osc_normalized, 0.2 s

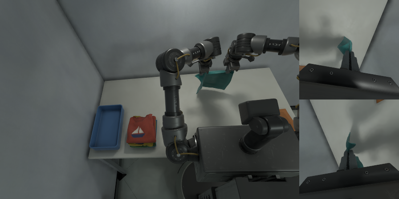R 564 -85 267, 16 0 -99, -99 1 -16, 4. L 565 75 267, 15 0 -99, 99 -1 15, 3. Base. Camera -148 278 1074, 55 13 -83, 1 -99 -14

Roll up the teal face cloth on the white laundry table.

[-0.178, -0.001, 0.016, 0.001, 0.061, -0.015, 0.92, -0.174, -0.001, 0.013, -0.002, 0.062, -0.009, 0.93, 0.000, 0.000, 0.000]
